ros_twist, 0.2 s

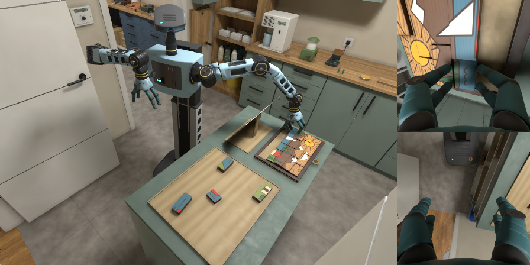R 347 29 1169, 0 0 -100, 0 100 0, 112, tips 19 -66 131, 19 66 131, -19 66 131, -19 -66 131. L -144 760 905, 8 31 -95, -25 -91 -32, 45, tips 19 31 131, 19 -31 131, -19 -30 131, -19 31 131. Base. Camera 1062 682 1787, -67 -33 -66, -46 89 2

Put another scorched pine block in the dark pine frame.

right_twist: {linear: {x: 0.000, y: 0.000, z: 0.000}, angular: {x: 0.00, y: 0.00, z: 0.00}}
right_gripper: {position: 0.112}
right_thumb: {thumb_x: 0.000, thumb_y: 0.000, thumb_z: 0.000}
right_index: {index_x: 0.000, index_y: 0.000, index_z: 0.000}
right_middle: {middle_x: 0.000, middle_y: 0.000, middle_z: 0.000}
right_ring: {ring_x: 0.000, ring_y: 0.000, ring_z: 0.000}
left_twist: {linear: {x: 0.056, y: -0.022, z: 0.065}, angular: {x: 0.00, y: 0.00, z: 0.00}}
left_gripper: {position: 0.048}
left_thumb: {thumb_x: 0.000, thumb_y: 0.000, thumb_z: 0.000}
left_index: {index_x: 0.000, index_y: 0.000, index_z: 0.000}
left_middle: {middle_x: 0.000, middle_y: 0.000, middle_z: 0.000}
left_ring: {ring_x: 0.000, ring_y: 0.000, ring_z: 0.000}
cmd_vel: {linear: {x: 0.000, y: 0.000}, angular: {z: 0.00}}
